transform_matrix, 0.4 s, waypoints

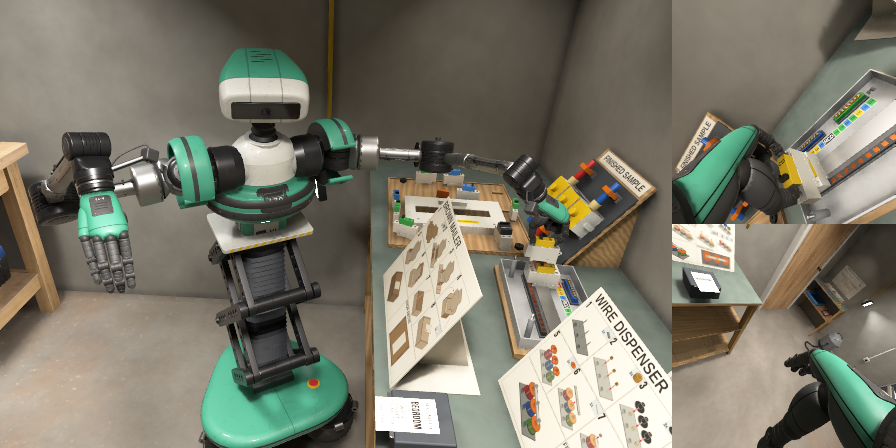R 431 -407 310, 0 0 -100, 100 0 0, 96, tips 15 -12 123, 21 106 124, 4 106 125, -13 107 122, -28 104 102. L 551 568 186, -18 14 -97, -59 -81 0, 25, tips 14 -19 124, 15 -74 126, 7 -45 63, -10 -43 56, -22 -41 51. Base. Camera 1264 -411 826, -77 41 -49, 45 89 3
right matrix: 0.000 1.000 0.000 0.431 1.000 0.000 0.000 -0.407 0.000 0.000 -1.000 0.310; gripper: 0.096; thumb: 0.015 -0.012 0.123; index: 0.021 0.106 0.124; middle: 0.004 0.106 0.125; ring: -0.013 0.107 0.122; little: -0.028 0.104 0.102
left matrix: 0.789 -0.586 -0.183 0.551 -0.570 -0.810 0.137 0.568 -0.228 -0.004 -0.974 0.186; gripper: 0.025; thumb: 0.014 -0.019 0.124; index: 0.015 -0.074 0.126; middle: 0.007 -0.045 0.063; ring: -0.010 -0.043 0.056; little: -0.022 -0.041 0.051
base: 0.000 0.000 0.000

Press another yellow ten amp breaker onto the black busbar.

left matrix: 0.786 -0.587 -0.191 0.567 -0.571 -0.809 0.135 0.590 -0.234 0.003 -0.972 0.127; gripper: 0.010; thumb: 0.016 -0.037 0.120; index: 0.017 -0.055 0.121; ring: -0.011 -0.042 0.056; little: -0.021 -0.041 0.052
